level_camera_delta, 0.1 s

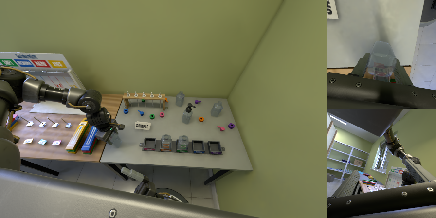R -153 457 53, -82 -50 27, 52 -47 71, 110. L -286 645 316, 0 100 0, -31 0 -95, 54. Base. Head 9 51. Camera 721, 0 77 64, 100 0 0

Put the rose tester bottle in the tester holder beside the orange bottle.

L501491500501498500498
